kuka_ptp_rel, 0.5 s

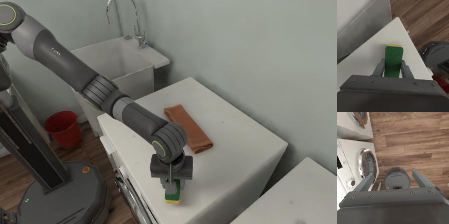R joints 56 -18 63 -5 -116 24, 600 27 139, 0 0 -100, 0 -100 0, 110. L joints 50 30 42 24 -95 -50, 655 440 53, 1 1 -100, -64 -77 -1, 42. Torso joints 773. Camera 917 279 627, -63 39 -67, 56 83 -5

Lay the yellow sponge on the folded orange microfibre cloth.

R: PTP_REL {A1 0.04, A2 0.10, A3 -0.14, A4 0.13, A5 0.09, A6 0.00}
L: PTP_REL {A1 -10.97, A2 10.96, A3 17.49, A4 11.18, A5 -8.52, A6 12.53}
L: GRIP(40.7)
